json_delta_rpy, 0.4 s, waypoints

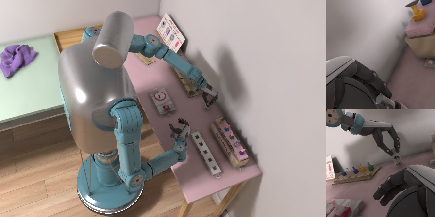R 378 -91 853, -13 92 -38, 99 14 0, 43, tips 15 18 124, 24 76 126, 7 75 125. L 617 -29 869, 6 -3 -100, -85 52 -7, 7, tips 16 -37 124, 24 -58 125, 6 -59 125. Base. Camera -157 -846 2213, 30 51 -80, 91 -40 9

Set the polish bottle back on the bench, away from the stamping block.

{"right": {"position": {"x": 0.1, "y": 0.1, "z": 0.0}, "rotation": {"roll": -0.1, "pitch": 0.2, "yaw": 0.2}, "thumb": {"thumb_x": 0.2, "thumb_y": -0.4, "thumb_z": 0.0}, "index": {"index_x": 0.0, "index_y": 0.7, "index_z": -0.1}, "middle": {"middle_x": 0.0, "middle_y": 0.1, "middle_z": 0.0}}, "left": {"position": {"x": -0.2, "y": 1.3, "z": -7.9}, "rotation": {"roll": 0.1, "pitch": 0.0, "yaw": -0.1}, "grip": 0.00, "thumb": {"thumb_x": 1.0, "thumb_y": -13.7, "thumb_z": -4.9}, "index": {"index_x": -1.4, "index_y": 6.6, "index_z": -2.2}, "middle": {"middle_x": -0.3, "middle_y": 6.9, "middle_z": -2.9}}, "base": {"forward": -0.5, "left": -0.1, "turn_left": 0.0}}
